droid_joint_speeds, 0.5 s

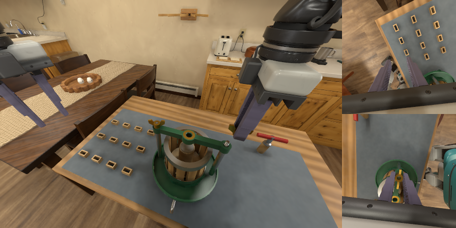R joints 126 42 -94 114 -57 98 1, 347 -157 309, 0 -1 -100, -95 31 0, 21. L joints 120 65 -89 107 111 -113 -77, 380 331 313, 0 0 -100, 84 -55 0, 42. Torso joints 370. Base. Head 2 41. Camera 154 3 527, 75 2 -66, 3 -100 0

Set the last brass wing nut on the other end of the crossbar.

[-0.08, -0.04, -0.03, 0.06, -0.08, -0.10, 0.07, 1.00, 0.00, 0.00, 0.00, 0.00, 0.00, 0.00, 0.00, 0.67, 0.000, 0.000, 0.000, 0.000, 0.00, 0.00]
